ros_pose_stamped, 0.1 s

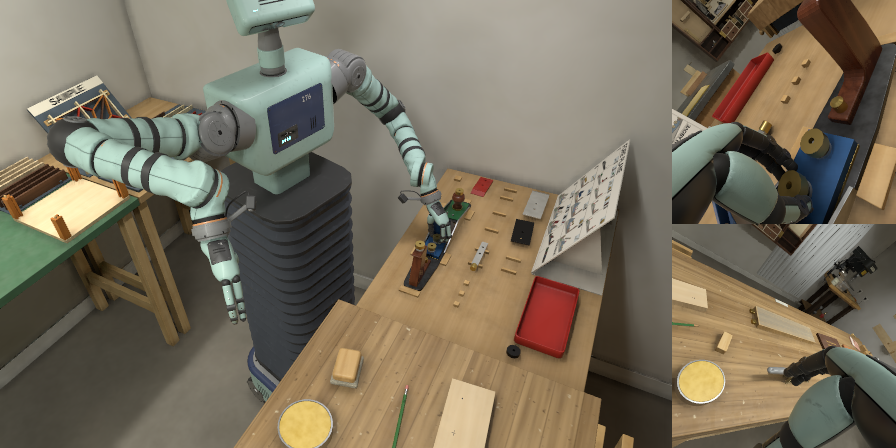R 397 -466 420, 0 0 -100, 87 -50 0, 81, tips 13 -10 103, 18 89 104, 3 90 105. L 346 277 41, 0 -1 -100, -99 17 0, 24, tips 14 -21 104, 20 -57 105, 6 -57 105. Base. Camera 972 -768 1081, -55 54 -63, 72 69 -5
right_pose: {position: {x: 0.3972, y: -0.4657, z: 0.4198}, orientation: {x: -0.865, y: -0.502, z: -0.002, w: 0.001}}
right_gripper: {position: 0.0806}
right_thumb: {thumb_x: 0.0126, thumb_y: -0.0104, thumb_z: 0.1033}
right_index: {index_x: 0.0178, index_y: 0.0890, index_z: 0.1043}
right_middle: {middle_x: 0.0034, middle_y: 0.0896, middle_z: 0.1053}
left_pose: {position: {x: 0.3459, y: 0.2773, z: 0.0412}, orientation: {x: 0.645, y: -0.764, z: 0.003, w: 0.005}}
left_gripper: {position: 0.0235}
left_thumb: {thumb_x: 0.0144, thumb_y: -0.0210, thumb_z: 0.1043}
left_index: {index_x: 0.0203, index_y: -0.0568, index_z: 0.1049}
left_middle: {middle_x: 0.0057, middle_y: -0.0575, middle_z: 0.1047}
base: {forward: 0.0000, left: 0.0000, turn_left: 0.000}

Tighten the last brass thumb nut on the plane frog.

right_pose: {position: {x: 0.3959, y: -0.4654, z: 0.4204}, orientation: {x: -0.865, y: -0.502, z: -0.003, w: 0.001}}
left_pose: {position: {x: 0.3457, y: 0.2787, z: 0.0420}, orientation: {x: 0.795, y: -0.606, z: 0.002, w: 0.000}}
left_thumb: {thumb_x: 0.0124, thumb_y: -0.0210, thumb_z: 0.1043}
left_index: {index_x: 0.0203, index_y: -0.0538, index_z: 0.1049}
left_middle: {middle_x: 0.0057, middle_y: -0.0545, middle_z: 0.1047}
base: {forward: 0.0000, left: -0.0001, turn_left: 0.000}
